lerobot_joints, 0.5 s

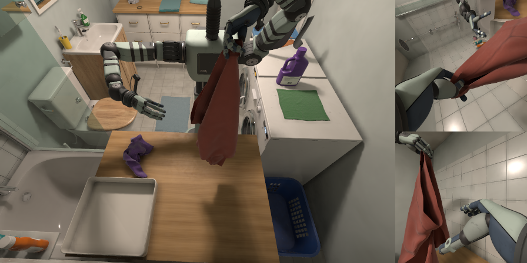R joints 128 76 52 107 -6 -32 -34, 501 -196 1291, -1 91 -42, 82 25 51, 81, tips 13 -11 103, 17 86 105, 3 89 105, -11 90 102. L joints 159 24 72 77 48 -27 -114, 525 51 1544, 86 9 -50, -10 99 0, 0, tips 20 -59 93, 16 -70 108, 5 -28 99, -10 -56 103. Torso joints 839. Base. Camera 983 -41 1821, -58 -2 -81, -4 100 0
{"right_j1.pos": 127.5, "right_j2.pos": 76.3, "right_j3.pos": 52.4, "right_j4.pos": 107.1, "right_j5.pos": -6.2, "right_j6.pos": -32.4, "right_j7.pos": -33.9, "right_grip.pos": 100, "right_thumb_x.pos": 12.5, "right_thumb_y.pos": -10.9, "right_thumb_z.pos": 103.1, "right_index_x.pos": 17.3, "right_index_y.pos": 85.7, "right_index_z.pos": 105.3, "right_middle_x.pos": 3.0, "right_middle_y.pos": 89.4, "right_middle_z.pos": 105.3, "right_ring_x.pos": -11.0, "right_ring_y.pos": 89.9, "right_ring_z.pos": 101.7, "left_j1.pos": 158.6, "left_j2.pos": 23.6, "left_j3.pos": 71.9, "left_j4.pos": 76.6, "left_j5.pos": 47.9, "left_j6.pos": -26.8, "left_j7.pos": -113.9, "left_grip.pos": 0, "left_thumb_x.pos": 20.1, "left_thumb_y.pos": -58.8, "left_thumb_z.pos": 93.5, "left_index_x.pos": 15.7, "left_index_y.pos": -69.6, "left_index_z.pos": 107.7, "left_middle_x.pos": 4.6, "left_middle_y.pos": -28.4, "left_middle_z.pos": 99.2, "left_ring_x.pos": -10.4, "left_ring_y.pos": -55.8, "left_ring_z.pos": 102.6, "t1.pos": 839.3, "forward.pos": 0.0, "left.pos": 0.0, "turn_left.pos": 0.0}

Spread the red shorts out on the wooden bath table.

{"right_j1.pos": 127.6, "right_j2.pos": 76.3, "right_j3.pos": 52.4, "right_j4.pos": 107.1, "right_j5.pos": -6.2, "right_j6.pos": -32.4, "right_j7.pos": -33.9, "right_grip.pos": 100, "right_thumb_x.pos": 12.6, "right_thumb_y.pos": -11.0, "right_thumb_z.pos": 103.4, "right_index_x.pos": 17.4, "right_index_y.pos": 88.4, "right_index_z.pos": 104.6, "right_middle_x.pos": 3.1, "right_middle_y.pos": 89.6, "right_middle_z.pos": 105.3, "right_ring_x.pos": -10.9, "right_ring_y.pos": 89.2, "right_ring_z.pos": 102.1, "left_j1.pos": 158.7, "left_j2.pos": 23.6, "left_j3.pos": 72.0, "left_j4.pos": 76.6, "left_j5.pos": 47.9, "left_j6.pos": -26.9, "left_j7.pos": -113.8, "left_grip.pos": 0, "left_thumb_x.pos": 18.2, "left_thumb_y.pos": -71.6, "left_thumb_z.pos": 81.9, "left_index_x.pos": 16.4, "left_index_y.pos": -55.4, "left_index_z.pos": 107.0, "left_middle_x.pos": 4.8, "left_middle_y.pos": -26.4, "left_middle_z.pos": 97.8, "left_ring_x.pos": -10.4, "left_ring_y.pos": -55.8, "left_ring_z.pos": 102.6, "t1.pos": 839.3, "forward.pos": -0.1, "left.pos": 0.0, "turn_left.pos": 0.0}
